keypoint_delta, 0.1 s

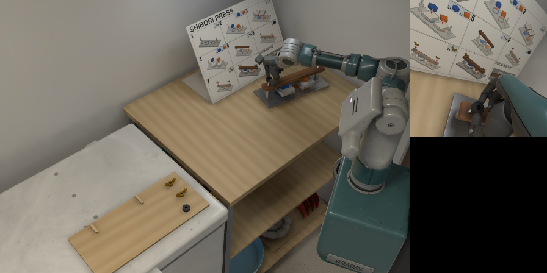R 240 1092 1393, -2 100 0, -22 -1 97, 10, tips 17 29 106, 18 63 108, 6 44 66, -10 41 59, -22 41 53. Base. Camera 1179, 0 70 71, 100 0 0

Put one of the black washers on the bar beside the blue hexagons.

R501502500498500505500500497t500501499i501497499m500500500r500500500l500500500 B500500500
